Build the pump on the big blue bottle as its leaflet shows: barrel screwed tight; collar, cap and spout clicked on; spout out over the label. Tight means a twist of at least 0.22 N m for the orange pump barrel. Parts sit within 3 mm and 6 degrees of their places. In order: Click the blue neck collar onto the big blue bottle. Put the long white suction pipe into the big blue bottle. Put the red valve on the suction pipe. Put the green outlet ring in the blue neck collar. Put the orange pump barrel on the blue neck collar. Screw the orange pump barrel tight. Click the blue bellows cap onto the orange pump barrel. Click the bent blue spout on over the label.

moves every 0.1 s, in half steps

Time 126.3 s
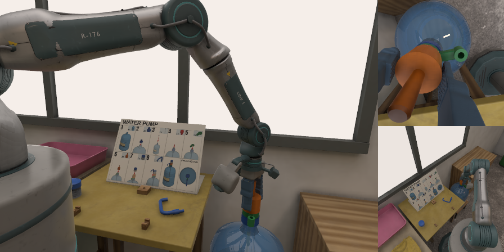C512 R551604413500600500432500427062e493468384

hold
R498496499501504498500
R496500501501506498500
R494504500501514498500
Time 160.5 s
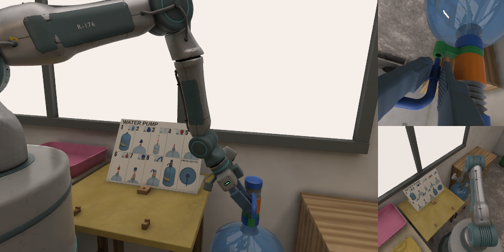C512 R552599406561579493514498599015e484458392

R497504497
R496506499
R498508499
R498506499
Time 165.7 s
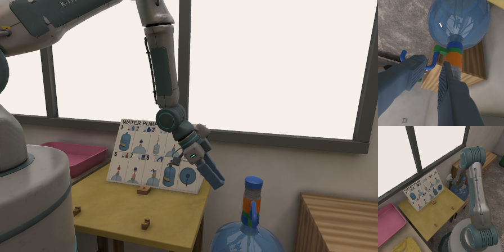C512 R527579409561579494513498599024e467437395

hold
hold
hold
hold
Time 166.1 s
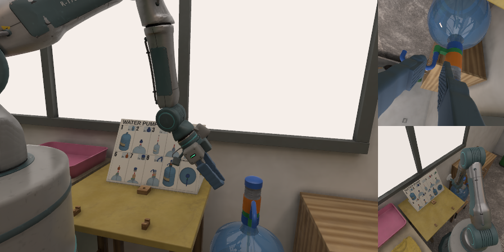C512 R527579409561579494513498599024e467437395

R496498499
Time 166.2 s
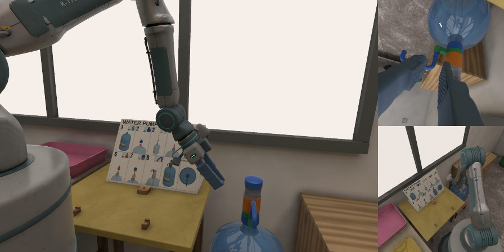C512 R527579409561579494513498599024e467437395

done
